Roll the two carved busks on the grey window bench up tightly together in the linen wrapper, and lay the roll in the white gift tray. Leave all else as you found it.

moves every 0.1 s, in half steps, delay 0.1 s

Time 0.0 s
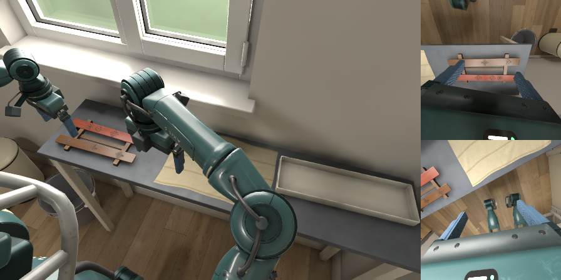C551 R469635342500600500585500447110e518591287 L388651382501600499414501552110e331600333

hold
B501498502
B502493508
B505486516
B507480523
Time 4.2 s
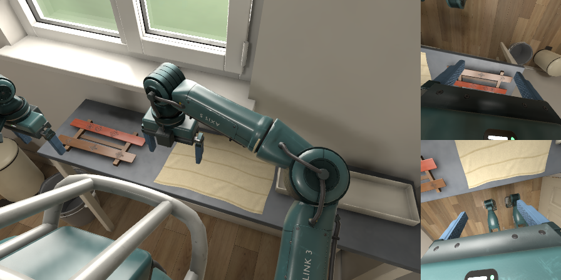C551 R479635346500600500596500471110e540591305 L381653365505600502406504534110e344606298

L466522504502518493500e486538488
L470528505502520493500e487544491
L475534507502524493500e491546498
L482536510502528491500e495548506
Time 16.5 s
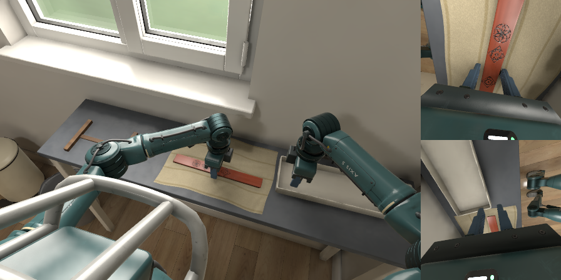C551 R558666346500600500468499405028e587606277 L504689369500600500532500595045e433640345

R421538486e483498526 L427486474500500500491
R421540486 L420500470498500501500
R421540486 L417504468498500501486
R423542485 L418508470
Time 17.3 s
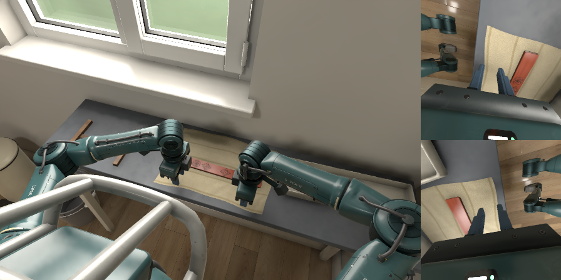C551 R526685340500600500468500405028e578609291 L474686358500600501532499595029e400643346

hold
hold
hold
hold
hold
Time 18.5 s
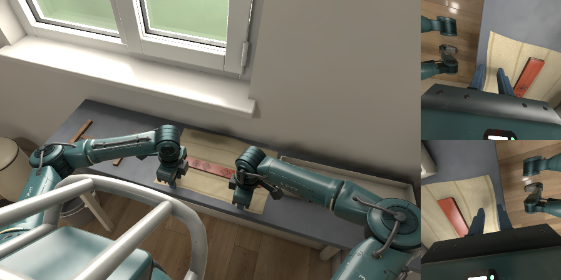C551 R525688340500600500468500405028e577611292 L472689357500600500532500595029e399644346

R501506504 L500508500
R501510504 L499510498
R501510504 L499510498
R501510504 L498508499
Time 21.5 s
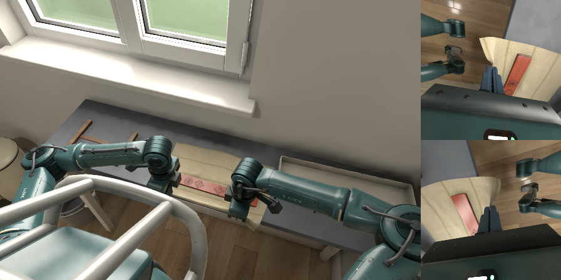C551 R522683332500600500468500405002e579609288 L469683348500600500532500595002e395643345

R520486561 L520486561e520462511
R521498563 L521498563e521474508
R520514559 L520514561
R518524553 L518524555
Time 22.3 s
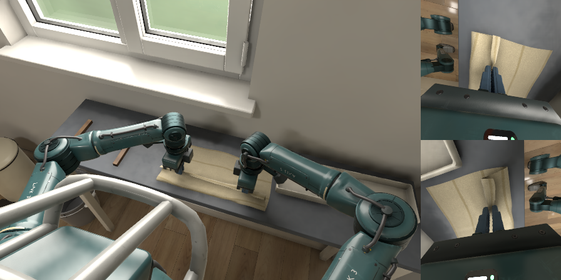C551 R528688351500600500468500405017e574613295 L475688367500600500532500595013e403640347

hold
hold
hold
hold
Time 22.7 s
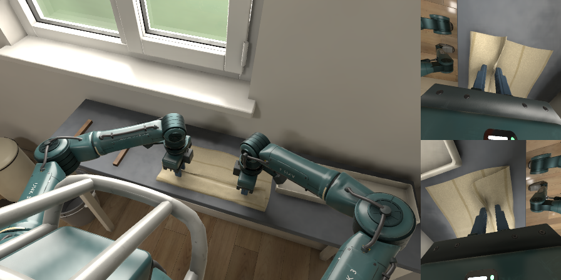C551 R528688351500600500468500405020e574613295 L475688367500600500532500595020e403640347

hold
hold
R506500515 L507500517
R512500532 L512500532
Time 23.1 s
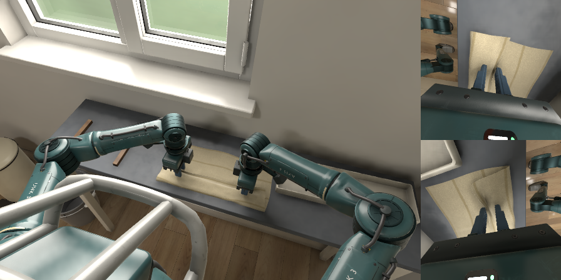C551 R529688352500600500468500405020e574613295 L476688367500600500532500595020e403640347

R511500538 L513500538
R511496538500500500503 L511496538500500500503
R511488538 L514486540
R514480540 L515478544
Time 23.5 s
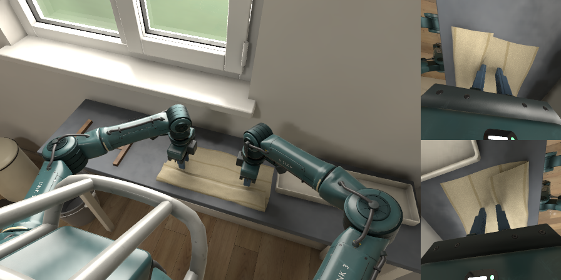C551 R531687360500600500468500405023e571615298 L478688376500600500532500595023e408639348

R515484544 L518484545
R516494547500500500504 L518496547500500500504
R514506548 L517506549
R513514542 L516514547
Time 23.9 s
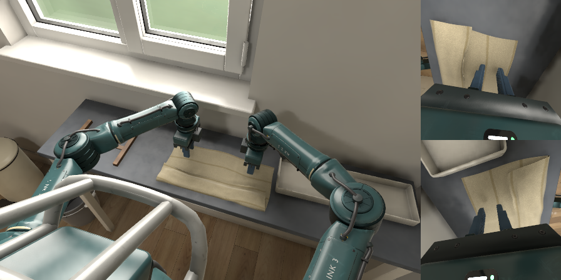C551 R535685370500600500468500405027e566616302 L482685386500600499532501595027e416636348

R512518532 L512518534
R508518521 L508518521
R503510510 L503512510
hold
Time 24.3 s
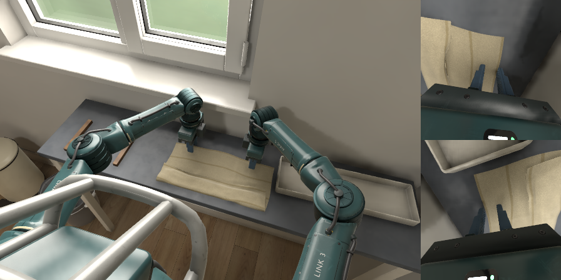C551 R537688376500600500468500405027e560620306 L484689393500600499532501595027e424637348

L500500500502500499500
R500500500
hold
hold
R500506500 L500504500
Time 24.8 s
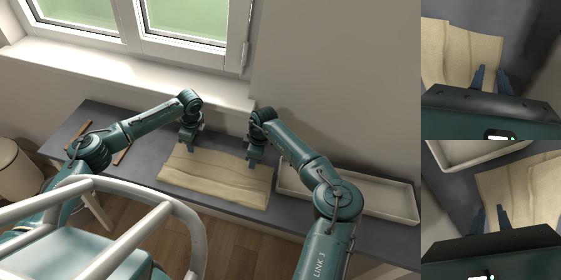C551 R537688376500600500468500405027e560620306 L484689393500600500532500595027e424637348

R501510502 L501510502
R501512502 L501514502
R500512500 L500512500
R500510500 L499510498
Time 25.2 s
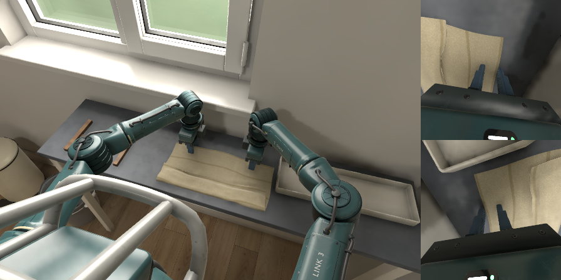C551 R537691376500600500468500405027e560621306 L484691393500600500532500595027e424638347

R500508500500500500473 L500508500500500500473
R498508501 L502508499
hold
R499506502 L502506499
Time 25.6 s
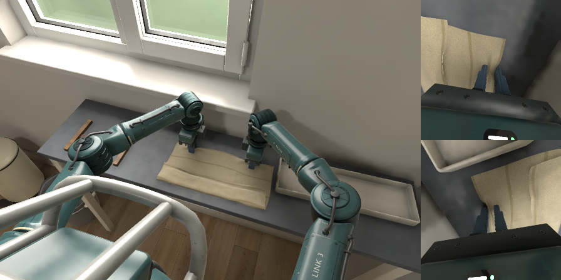C551 R537691376500600500468500405011e560622307 L485692393500600500532500595013e424638347

hold
hold
hold
hold
R497474484 L491474484
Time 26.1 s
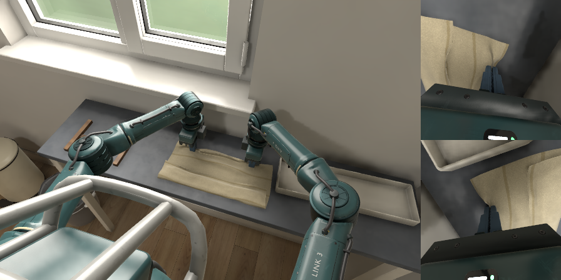C551 R536691376500600500468500405002e560622307 L485692393500600500532500595002e424638347

R492442465 L483442465
R486434446 L478432448
R480450433 L476448432
R478466425 L473466424
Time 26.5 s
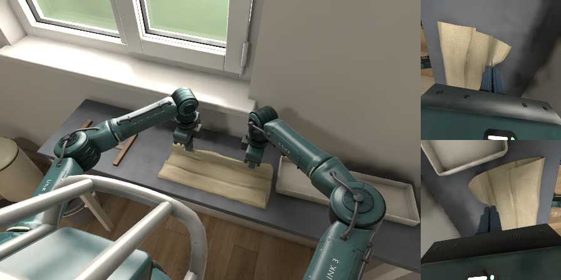C551 R534680368500600501468501405002e566615302 L481681384501600501532499595002e417636348

R477478421 L470478419e448496499
R475490418 L469490415
R475500418 L469500415
R475512418e523488472 L469514415
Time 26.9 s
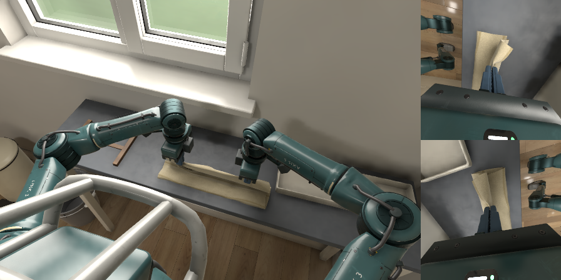C551 R527676348500600501468501405002e576609292 L475677364501600501532499595002e402636348

R477524421 L470524419
R478538427 L471540425499500502500
R481550437 L477550436
R487552456 L483550457
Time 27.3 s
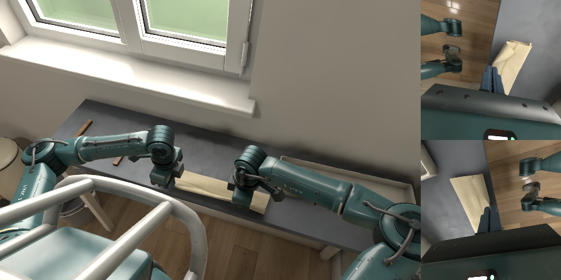C551 R522682334500600501468501405002e579609289 L470683349500600501532499595002e396640346

R494542475498500499522 L489542476498500501522
R499524490 L495526489
R499510498500500500500
R500502500 L499502498
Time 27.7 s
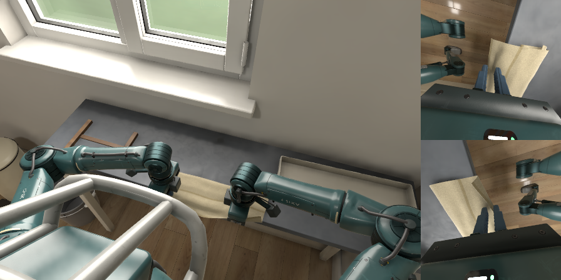C551 R521690329500600500468500405022e580612289 L468690344500600500533500595024e393645344

hold
hold
hold
hold
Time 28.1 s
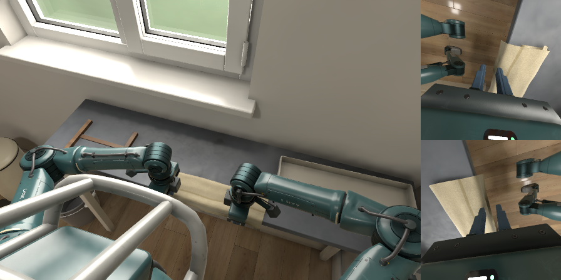C551 R521690329500600500468500405024e580612289 L468690344500600500533500595024e393645344

hold
R485472506 L479474508
R471446515500500500516 L456448515
R460448528 L439446520
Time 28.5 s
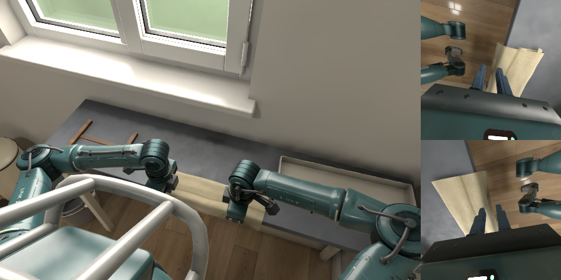C551 R518683331500600500468500405028e578609290 L463684346500600500532500595024e389642344

R456466542500500500526e456480536 L435456521
R456486555e450490542 L430468525501500502500
R457502559500500500518 L426478524
R458512561 L424484525
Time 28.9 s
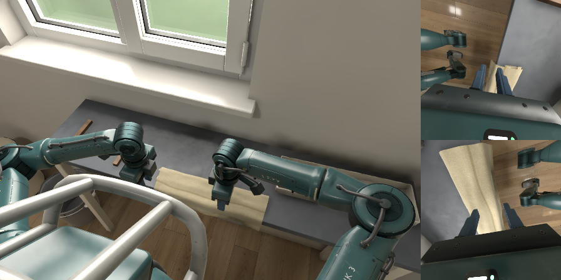C551 R508680342500600500468500405063e567608299 L448677351500600500533500595024e375638338

R459512560 L426486524
R465510550 L437490521
R474508539 L453492516
R485506521 L474496510
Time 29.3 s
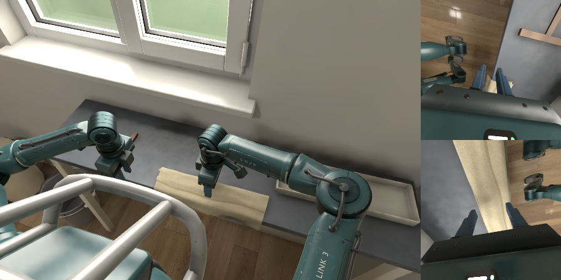C551 R501682352500600499468499405064e559610305 L435674355500600500533500595024e366636332

hold
L500500500
hold
hold
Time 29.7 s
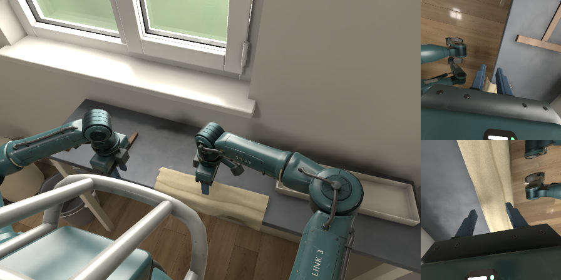C551 R500682354500600500468500405064e556611307 L432674356500600500533500595024e363635330

R501514502500496500500
R501528502500494500500
R500536500500494500500
R499534498
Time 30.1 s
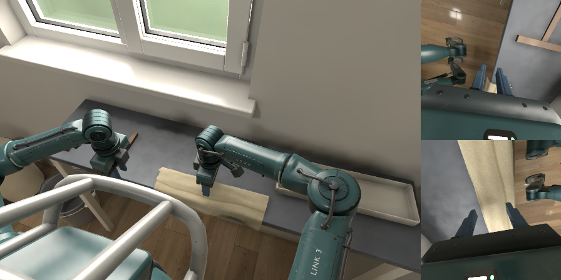C551 R500686354500600500471500404064e556613307 L432674356500600500533500595024e364635330

R500524500
R500516500
hold
hold
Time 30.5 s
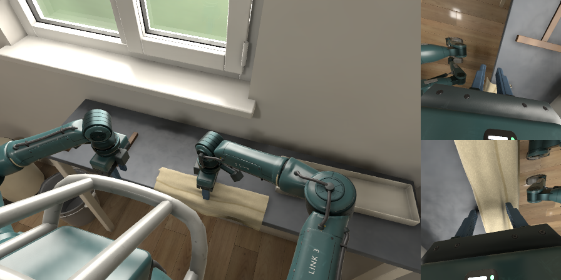C551 R500691354500600500472500404064e556616308 L432674356500600500533500595024e364635331

R500500500500500500497
hold
R500500500500500500497
hold
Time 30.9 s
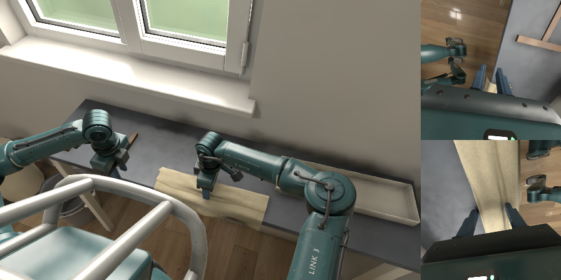C551 R500691354500600500472500404058e556616308 L432674356500600500533500595024e364635331

R500500500500500500497
hold
R500500500500500500497
hold
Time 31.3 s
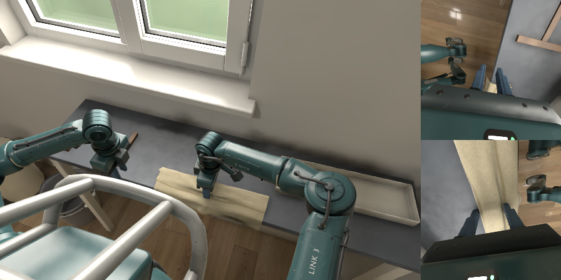C551 R500691354500600500472500404052e556616308 L432674356500600500533500595024e364635331

R500500500500500500497
hold
R500500500500500500497
hold
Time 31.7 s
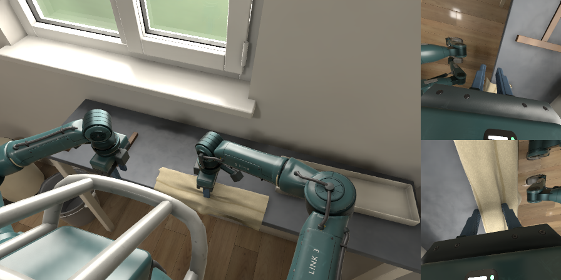C551 R500691354500600500472500404046e556616308 L432674356500600500533500595024e364635331

R500500500500500500497
hold
R500500500500500500497
hold
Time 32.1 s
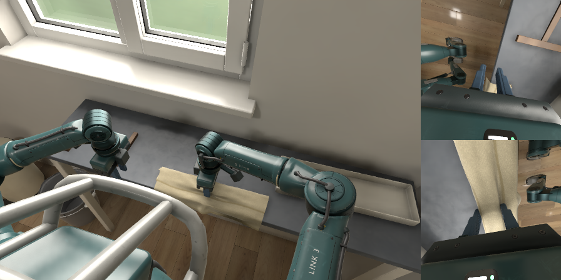C551 R500691354500600500472500404040e556616308 L432674356500600500533500595024e364635331

R500500500500500500497
hold
R500500500500500500497
hold
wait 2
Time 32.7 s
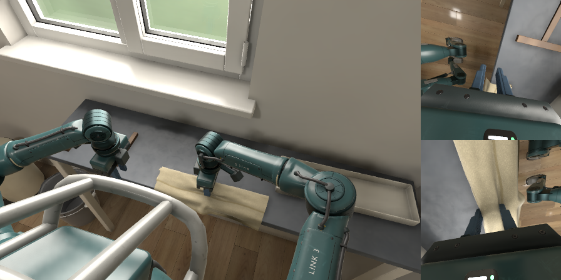C551 R500691354500600500472500404038e556616308 L432674356500600500533500595024e364635331

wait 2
R506462519
R513424538
R519408544
R525412543
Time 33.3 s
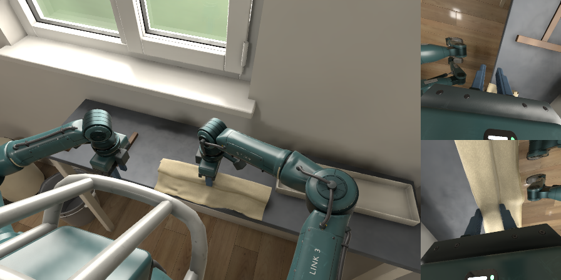C551 R503678360500600500472500404038e554611308 L432674356500600500533500595024e364635331

R541422538
R562436532
R583458521504500499500
R595478511506500498500e546488472
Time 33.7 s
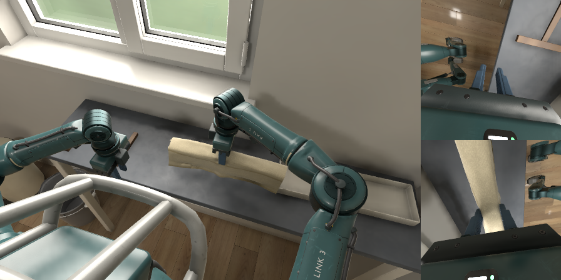C551 R513664367500600500472500404038e555607306 L432674356500600500533500595024e364635331

R600492506508500498500e552492466
R601500503508500498500e554500463
R602504499509498495500 Le500494500
R602504501509498495500
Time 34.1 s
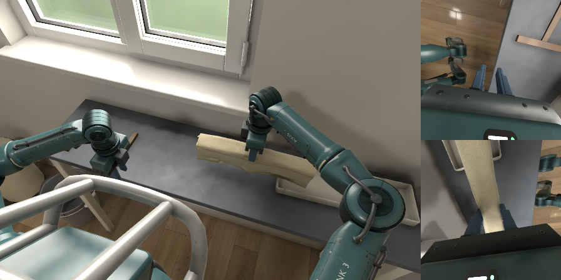C551 R538663368502600507473507404038e570606297 L433674356500600500533500595024e363635331

R601504501510500497500
R601506501510500497500
R600504499510500497500
R602502499510500497500
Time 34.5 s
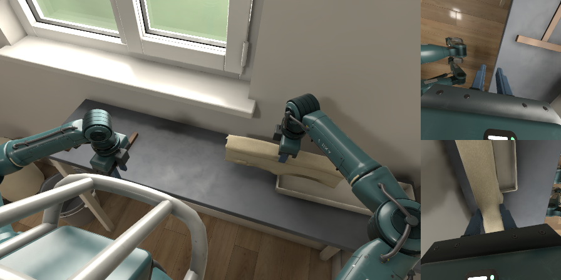C551 R558664368504599513473514405038e577608290 L432674356500600500533500595024e363635330

R601504501510500497500
R601504501510500497500
R601502501510498497500
R602502499507498496500
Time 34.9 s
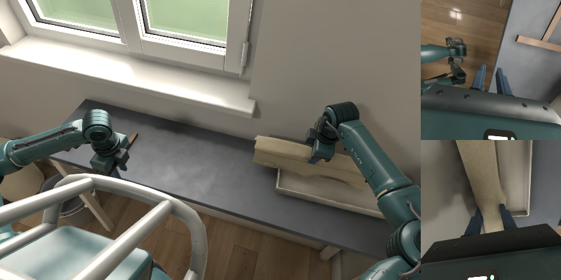C551 R581665368505598520474521406038e584611283 L432674356500600500533500595024e363635330

R600504499507500496500
R596502501506500498500
R584502500
R565502500
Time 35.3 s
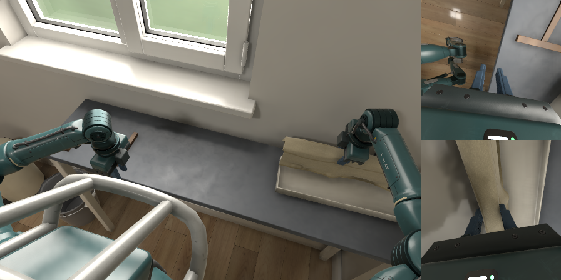C551 R603666368506597525475525407038e587614280 L432674356500600500533500595024e363635330

R534500500
R508500500
hold
hold
